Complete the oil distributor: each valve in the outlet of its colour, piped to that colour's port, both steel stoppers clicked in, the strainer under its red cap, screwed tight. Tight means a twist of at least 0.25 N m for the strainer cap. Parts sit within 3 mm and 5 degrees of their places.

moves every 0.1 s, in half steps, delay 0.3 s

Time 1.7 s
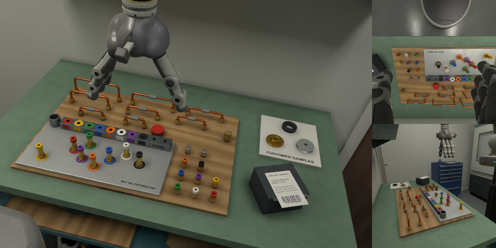C541 R483604392500600500403500525152t500408676i530590678m500590678r470590678e439487317

hold
B505500500
B518500500
B531500500
B535500500
B529500500
B515500500
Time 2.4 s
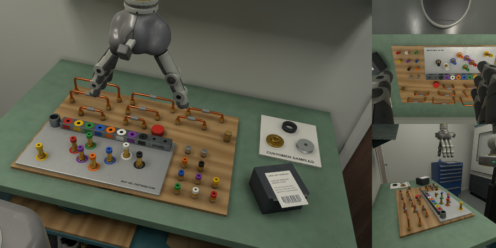C541 R485604398500600501403500525152t500408676i530590678m500590678r470590678e441487324

hold
hold
hold
hold
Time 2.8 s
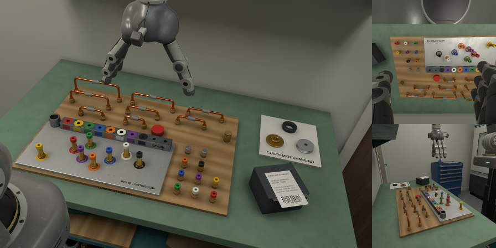C541 R487604407500600500403500525152t500408676i530590678m500590678r470590678e443487332

hold
hold
hold
hold
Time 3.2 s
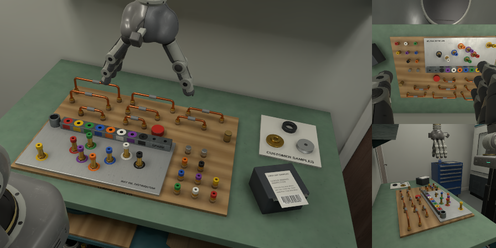C541 R487604406500600500403500525152t500408676i530590678m500590678r470590678e443487332

R504500503500502500500t500503500i500497500m500497500r500497500
R506500503500504500500t500511500i500489500m500489500r500489500
R517506511500510500500t500511500i500488500m500488500r500488500
R529514520500518500500t500510499i500489499m500489499r500489499
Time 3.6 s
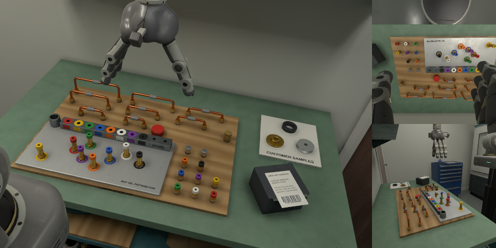C541 R487604406500600500403500525152t500408676i530590678m500590678r470590678e443487332

R541532530501524502500t500508499i500490499m500490499r500490499
R550548534501530502500t500507500i500489500m500489500r500489500
R560558538501534502500t500506500i500488500m500488500r500488500
R564564542503536501500t500507500i500488500m500488500r500488500
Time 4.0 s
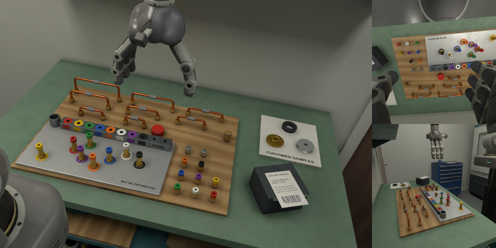C541 R493608411499600500407499538130t500421676i530575678m500575678r470575678e447489339

R567568543502538499500t500508500i500488500m500488500r500488500
R567568543502540499500t500508499i500488500m500488500r500488500
R565566544504540500500t500509499i500488500m500488500r500488500
R567566543504538500500t500510499i500488500m500488500r500488500
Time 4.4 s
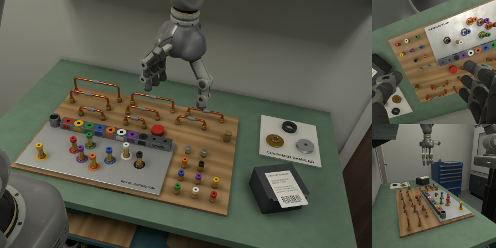C541 R507621420498600500421499562108t500429676i530560678m500560678r470560678e457497355

R567566543502538499500t500510500i500488500m500488500r500488500
R565568544502538499500t500511500i500488500m500488500r500488500
R565568544504540500500t500511500i500488500m500488500r500488500
R567566543504540500500t500511500i500488500m500488500r500488500
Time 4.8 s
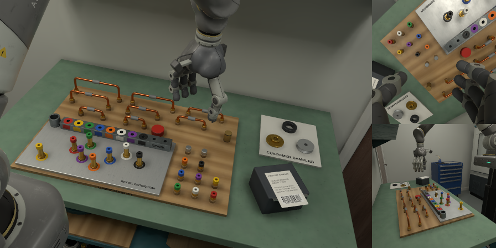C541 R520634428498600501440498580087t500437676i530548678m500548678r470548678e465507366

R567566543504538498500t500512500i500488500m500488500r500488500
R565568544504538498500t500512500i500495500m500495500r500495500
R561564542504536498500t500512500i500495500m500495500r500495500
R555558538504532498500t500512500i500497500m500497500r500497500
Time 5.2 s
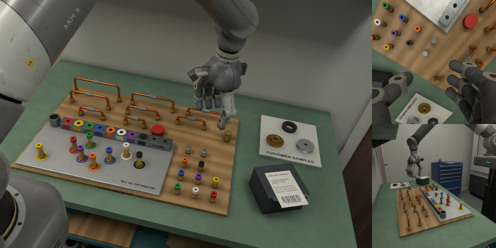C541 R536651439498600503471497596058t500451676i530532678m500532678r470532678e477528381

R543548529505526497500t500512500
R529540520504518498500t500503500
R517528511504510498500t500512497i500493498m500493498r500493498
R507520505t500505500i500499500m500499500r500499500
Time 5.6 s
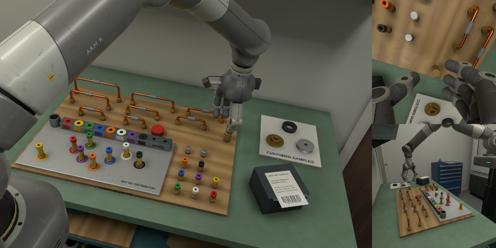C541 R548664447499600504495496600040t500464676i530528678m500528678r470528678e485546387

R500510500t500510498i500495499m500495499r500495499
Rt500500501i500503501m500503501r500503501
hold
hold
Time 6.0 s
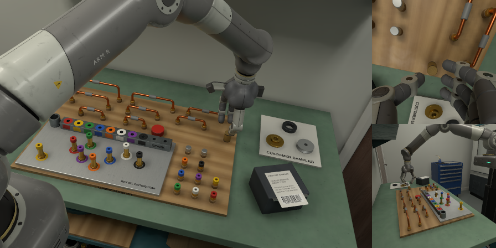C541 R550669449500600505499495600030t500471675i530524677m500524677r470524677e486551388

R499510498
R495518496497500499500
R496526497
R498528501500500500500
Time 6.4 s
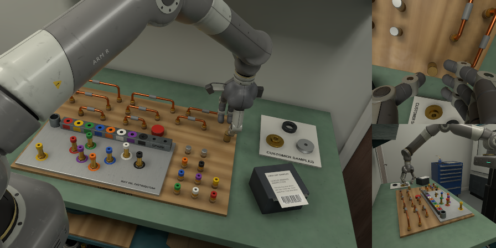C541 R550670449500600506499494600032t500471675i530526678m500526678r470526678e486551388

R500524500
R501518497
R500508500
R500502500
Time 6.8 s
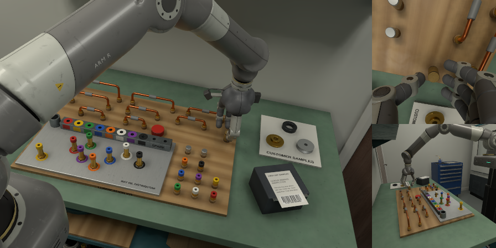C541 R549675448500600505499495600032t500471676i530526678m500526678r470526678e487554389

hold
Rt500503500i500496500m500496500r500496500
Rt500504500i500495500m500495500r500495500
hold
Rt500504500i500496500m500496500r500496500
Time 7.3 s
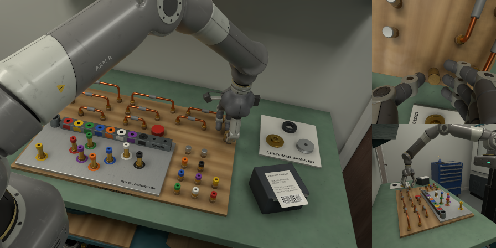C541 R550677448500600505499495600032t500471676i530526678m500526678r470526678e487555389

Rt500504500i500497500m500497500r500497500
Rt500502500i500499500m500499500r500499500
Rt500504499i500498499m500498499r500498499
hold
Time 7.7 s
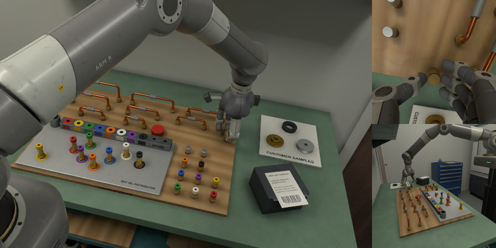C541 R550677448500600505499495600024t500475675i530522678m500522678r470522678e487555389

R500498500t500505498i500497499m500495498r500497499
R500492500t500504499m500495499
R498482501
R491474500e485478501
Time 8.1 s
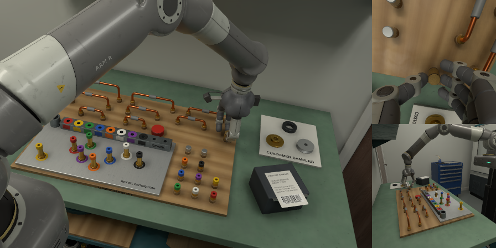C541 R550677448500600505499495600021t500477675i530519677m500522678r470519677e487555389

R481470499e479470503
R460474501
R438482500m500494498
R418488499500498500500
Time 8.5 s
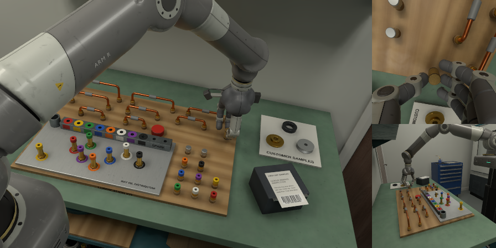C541 R549673448500600505499495600020t500478675i530517677m500521678r470517677e486552389

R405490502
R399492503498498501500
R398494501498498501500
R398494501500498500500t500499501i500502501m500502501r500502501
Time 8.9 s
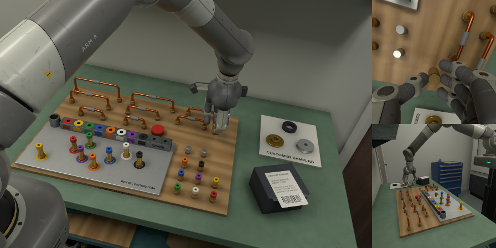C541 R533669448500600506498494600020t500478675i530517677m500521678r470517677e475539390

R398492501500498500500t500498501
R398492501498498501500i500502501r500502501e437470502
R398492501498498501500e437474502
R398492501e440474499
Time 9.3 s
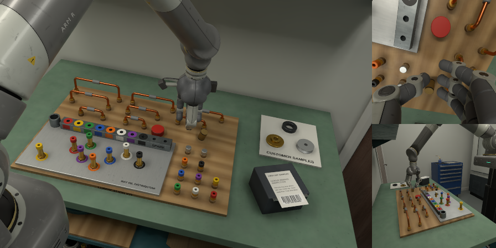C541 R511667449500600506497494600014t500480675i530518677m500517677r470518677e462530390

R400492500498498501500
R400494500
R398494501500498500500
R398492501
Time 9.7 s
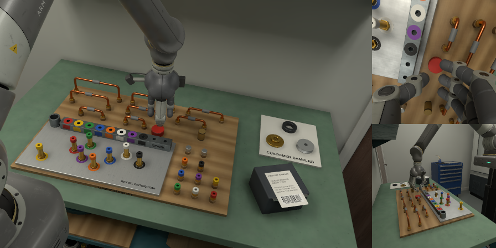C541 R488666449500600505496495600017t500479675i530519678m500519678r470519678e448524389

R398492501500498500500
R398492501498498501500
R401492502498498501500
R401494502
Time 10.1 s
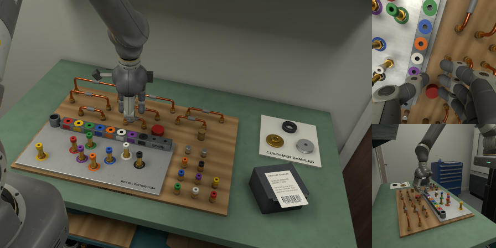C541 R468664449500600505495495600017t500479675i530519678m500519678r470519678e438520388

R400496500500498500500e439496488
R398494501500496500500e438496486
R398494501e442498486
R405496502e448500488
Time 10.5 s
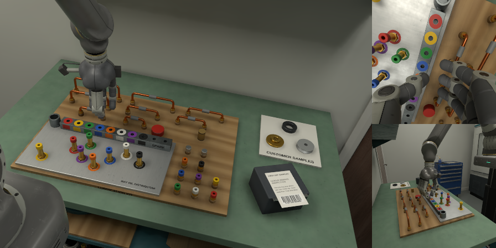C541 R445663449500600505493495600017t500479675i530519678m500519678r470519678e426518386

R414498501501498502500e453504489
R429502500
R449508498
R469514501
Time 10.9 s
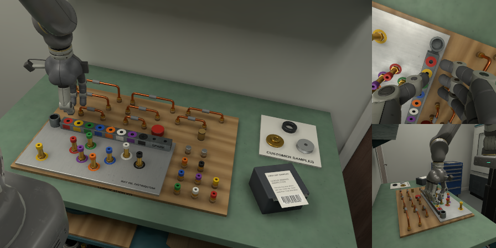C541 R423662449500600505492495600017t500479675i530519678m500519678r470519678e412517383

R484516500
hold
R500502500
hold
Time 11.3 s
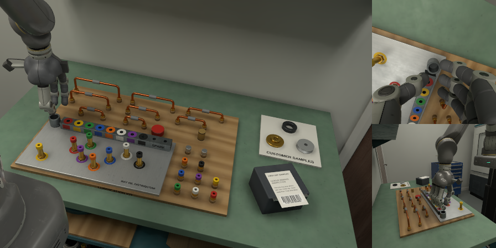C541 R411664450500600505491495599017t500479675i530519678m500519678r470519678e405520382

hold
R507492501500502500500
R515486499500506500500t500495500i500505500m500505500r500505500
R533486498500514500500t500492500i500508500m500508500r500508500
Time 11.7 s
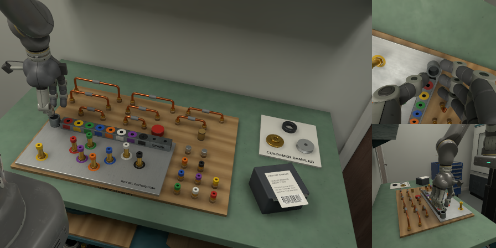C541 R410665450500600505491495599017t500479675i530519678m500519678r470519678e405520383

R552492499500522500500
R572498499498530501500
R590502499498538501500
R599506498500542500500
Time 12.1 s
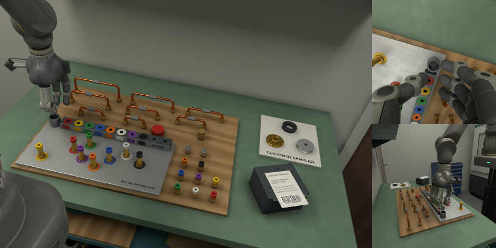C541 R416662449500600506499494600027t500474676i530524678m500524678r470524678e408518382

R602506499500542500500
R604506498500544500500
R605504500501544497500
R605504500501544497500
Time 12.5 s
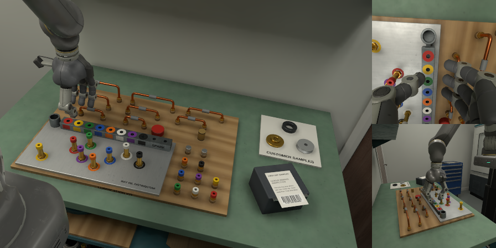C541 R433663449501600505524495597032t500471676i530527678m500527678r470527678e413519384

R604506498500544500500e530520522
R604506498500544500500
R604504498500544500500
R604504498502544499500
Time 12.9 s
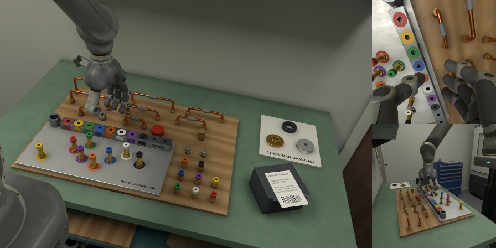C541 R456664449503600504555495583033t500471676i530527678m500527678r470527678e421522388

R604506498502544499500
R605506500500544500500
R605506500500544500500
R604506498502544499500
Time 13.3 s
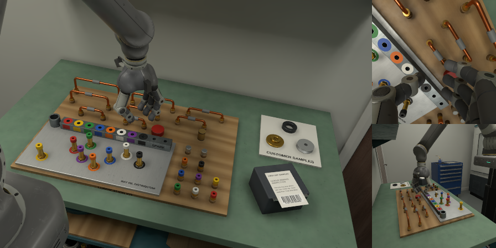C541 R482665449504600503583495556033t500471676i530527678m500527678r470527678e432529395

R604504498501544497500
R599504498499542498500
R589506499500538500500e543548515
R572508499502530499500
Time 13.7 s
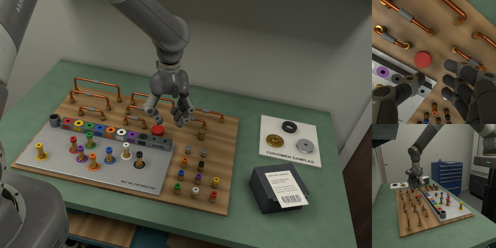C541 R506667448505600501597495524033t500471676i530527678m500527678r470527678e443538399

R556512499502522499500
R534514500502514499500
R518514499502508499500
R506508499
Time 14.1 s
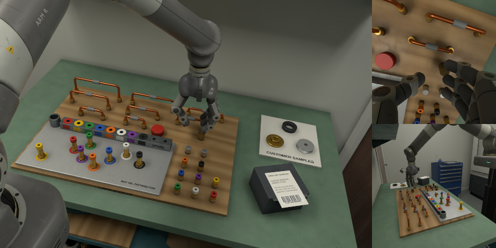C541 R524668448505600499600495498033t500471676i530527678m500527678r470527678e452548402

R502502499
hold
hold
R498508501
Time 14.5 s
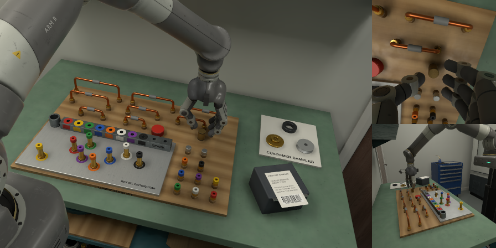C541 R528671448505600499600495492033t500471676i530527678m500527678r470527678e454550402

R499514503499500498500
R499520503
R498522501
R500520500
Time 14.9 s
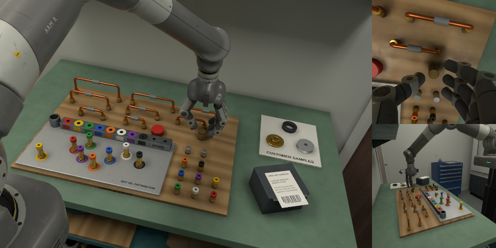C541 R528672448505600499600495492033t500471676i530527678m500527678r470527678e454551403

R502514499
hold
hold
R498500501
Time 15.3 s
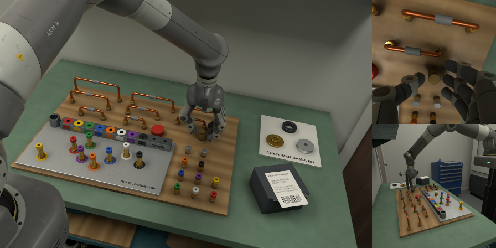C541 R528676448506600499600494492033t500471676i530527678m500527678r470527678e454554403

Rt500504500i500495500m500495500r500495500
hold
Rt500504500
Rt500504500i500496500m500496500r500496500
Rt500501500i500501500m500501500r500501500
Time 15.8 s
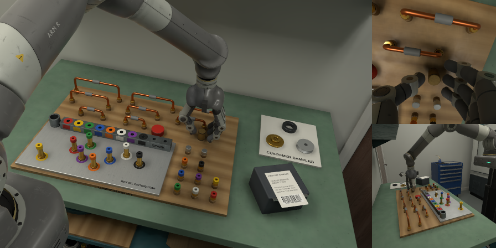C541 R528677448506600499600494492030t500472675i530525678m500525678r470525678e454554404

Rt500502500i500499500m500499500r500499500
Rt500504498i500498499m500498499r500498499
Rt500505498i500496499m500496499r500496499
R500496500t500504499
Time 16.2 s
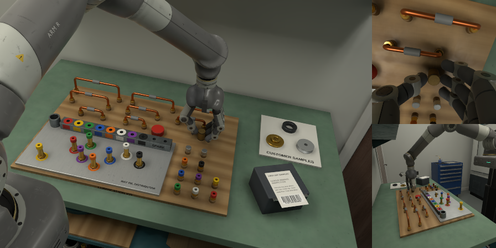C541 R528677448506600499600494492023t500476675i530522678m500522678r470522678e454554404

R500488500
R500480500m500496499
R500474500
R500472500t500503499m500495499
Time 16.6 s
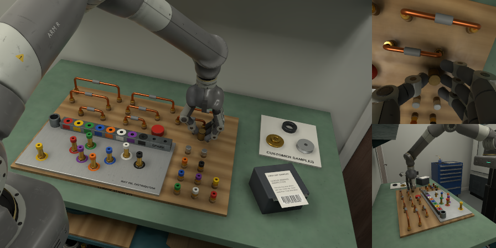C541 R528677448506600499600494492021t500478674i530519677m500522678r470519677e454553404

R500474500
R502482499i500499500r500499500
hold
hold
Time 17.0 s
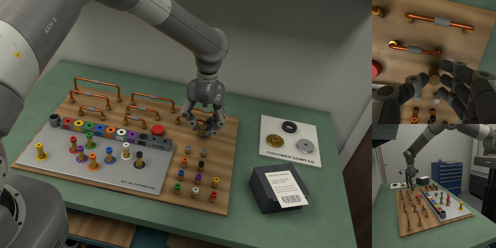C541 R527671448506600499600494492021t500478675i530519677m500522678r470519677e453550403

hold
hold
R499490498
R497482499
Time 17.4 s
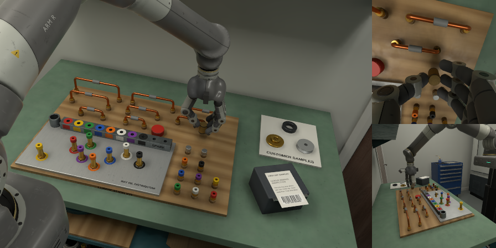C541 R528669448506600499600494492020t500478675i530518677m500522678r470518677e453549402

R489476501500496500500
R478474501500490500500
R455478502500482500500
R434488500500474500500
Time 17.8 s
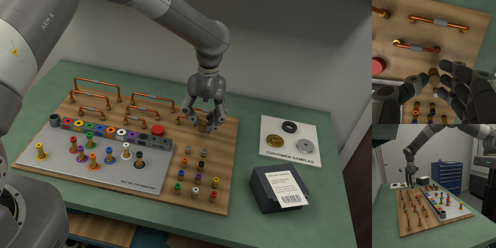C541 R527666448506600499600494494020t500478675i530518677m500522678r470518677e452546402

R418494499500464500500
R405496502500458500500e445462487
R401498502499458498500e442464486
R398498501499458498500e449462482
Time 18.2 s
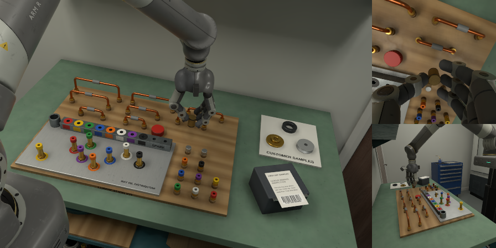C541 R513663448506600501599494514020t500478675i530518677m500522678r470518677e444538399

R398498501498458501500e454464479
R399498498498458501500
R400498500500456500500
R398496501500456500500
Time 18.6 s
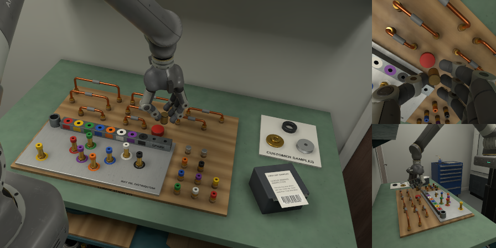C541 R494663449506600503591493541020t500478675i530518677m500522678r470518677e435531396

R398496501498458501500
R398498501498458501500
R398498501500458500500
R400498500500456500500
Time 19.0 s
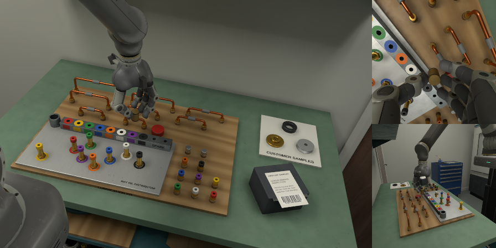C541 R471662449505600505572493569020t500478675i530518677m500522678r470518677e426524391

R400498500500456500500
R401498502501458502500
R400498500501458502500e465492482
R400498500500458500500e462494484
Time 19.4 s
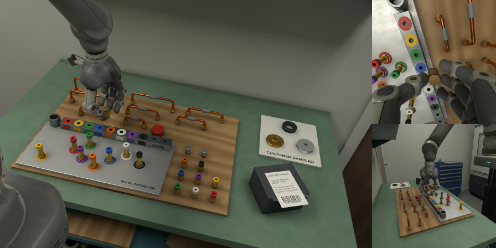C541 R448662449504600506545493589020t500478675i530518677m500522678r470518677e418519386

R404496500500460500500e470494487
R414498501501464502500
R435504501501470502500
R450508500500478500500
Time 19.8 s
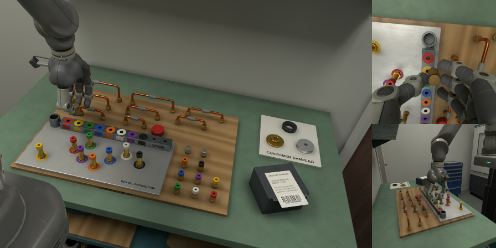C541 R423661449501600508510492599020t500478675i530518677m500522678r470518677e409517381

R468512499500486500500
R482514501501492502500m500495498
R496508500
R500502500
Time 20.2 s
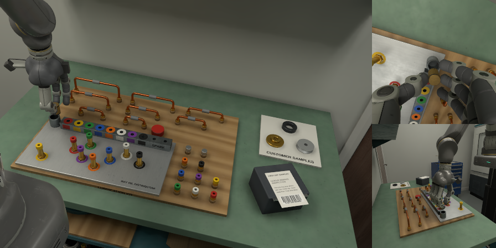C541 R412663449500600508493492599020t500478675i530518677m500522678r470518677e406517381

hold
Rm500495499
hold
R502504499499500498500
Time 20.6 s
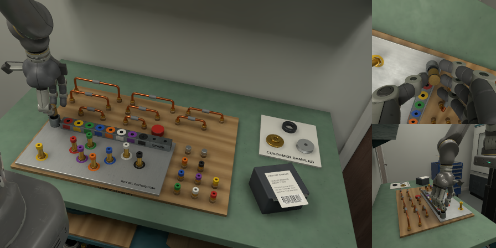C541 R410664450499600508490491599020t500478675i530518677m500521678r470518677e406518382

R500510500
R498510501
R500508500
R502510499
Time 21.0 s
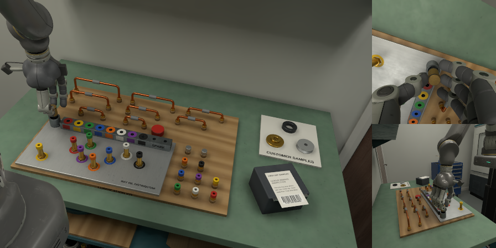C541 R410665449500600508490492599020t500478675i530518677m500521678r470518677e405519382

R500512500
R500508500
hold
hold
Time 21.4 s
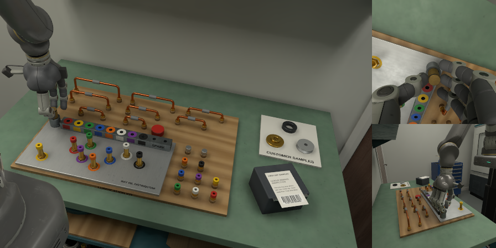C541 R410667449500600508490492599020t500478675i530518677m500521678r470518677e405520383

hold
R500504500
R500508500
R500510500
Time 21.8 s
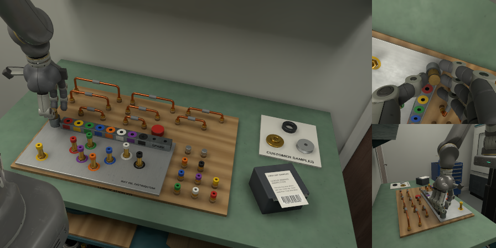C541 R410668449500600508490492599020t500478675i530518677m500521678r470518677e405521384

R500510500
R500508500
R500506500t500502500m500496499
Rt500501500m500499500
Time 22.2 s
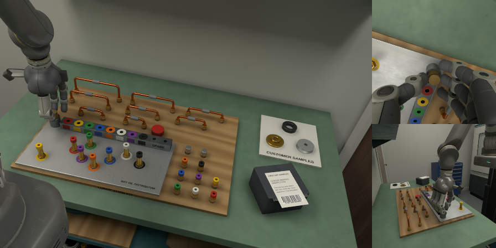C541 R410670450500600508490492599020t500478675i530518677m500521678r470518677e405522385

Rt500499500i500501500m500501500r500501500
Rt500498500i500503500m500502500r500503500
Rt500496500i500504500m500503500r500504500
Rt500495500i500505500m500505500r500505500
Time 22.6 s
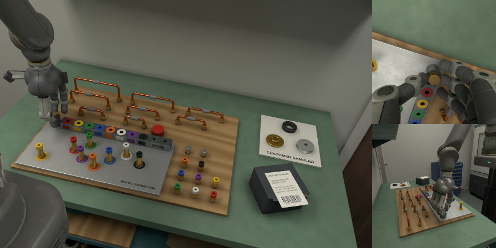C541 R410671450500600508490492599021t500477675i530518677m500522679r470518677e405523385

Ri500506501r500506501
hold
Ri500504501r500504501
Rt500499500
